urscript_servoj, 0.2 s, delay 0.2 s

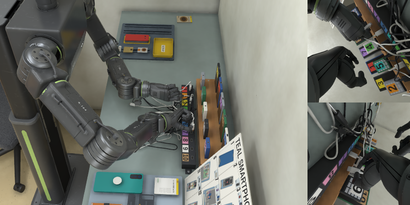R joints 63 39 -110 101 -43 -38 41, 548 -65 73, 93 -4 -36, 5 100 0, 4, tips 14 26 91, 16 48 92, 5 37 55, -8 35 49, -18 35 44. L joints 14 17 -63 109 -65 -67 2, 483 45 140, 78 61 -14, -62 77 -17, 13, tips 14 -22 90, 14 -57 91, 5 -36 62, -8 -34 56, -18 -33 50. Torso joints 790. Base. Camera 492 -991 1109, -7 70 -71, 99 11 0
servoj([1.1048, 0.6856, -1.9237, 1.7701, -0.7591, -0.6552, 0.7073]) # right
rq_move(242) # right
set_thumb([0.014, 0.026, 0.091]) # right
set_index([0.016, 0.048, 0.092]) # right
set_middle([0.005, 0.037, 0.055]) # right
set_ring([-0.008, 0.035, 0.049]) # right
set_little([-0.018, 0.035, 0.044]) # right
servoj([0.2366, 0.3046, -1.0938, 1.9051, -1.1403, -1.1750, 0.0382]) # left
rq_move(215) # left
set_thumb([0.014, -0.022, 0.090]) # left
set_index([0.014, -0.057, 0.091]) # left
set_middle([0.005, -0.036, 0.062]) # left
set_ring([-0.008, -0.034, 0.056]) # left
set_little([-0.018, -0.033, 0.050]) # left
set_torso([0.790])
set_base([0.000, 0.000, 0.0000])

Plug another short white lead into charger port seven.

servoj([1.0629, 0.6580, -1.8993, 1.7697, -0.7236, -0.7666, 0.6995]) # right
rq_move(255) # right
set_thumb([0.015, 0.031, 0.089]) # right
set_index([0.016, 0.044, 0.090]) # right
set_ring([-0.008, 0.035, 0.050]) # right
set_little([-0.018, 0.034, 0.045]) # right
servoj([0.2286, 0.3397, -1.0825, 1.9317, -1.1305, -1.1670, 0.0442]) # left
set_thumb([0.014, -0.021, 0.090]) # left
set_index([0.015, -0.058, 0.091]) # left
set_middle([0.005, -0.037, 0.062]) # left
set_ring([-0.009, -0.034, 0.056]) # left
set_little([-0.017, -0.033, 0.050]) # left
set_base([0.000, 0.000, -0.0001])
